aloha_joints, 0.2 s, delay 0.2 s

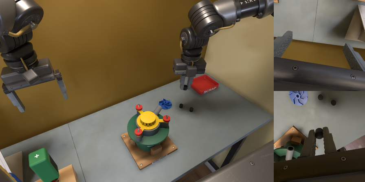R joints 125 20 -116 105 -69 29 15, 507 -161 977, 0 1 -100, -38 -92 0, 17. L joints 143 29 -136 89 -77 44 136, 532 342 1087, 0 0 -100, 0 100 0, 110. Torso joints 624. Camera 70 231 1432, 71 -29 -65, -41 -91 -4
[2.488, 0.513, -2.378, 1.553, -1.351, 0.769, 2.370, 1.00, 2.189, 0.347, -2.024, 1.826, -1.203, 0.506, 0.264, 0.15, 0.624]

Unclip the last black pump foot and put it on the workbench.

[2.488, 0.512, -2.378, 1.552, -1.351, 0.769, 2.371, 1.00, 1.969, 0.367, -2.037, 1.857, -1.166, 0.273, 0.662, 0.00, 0.624]
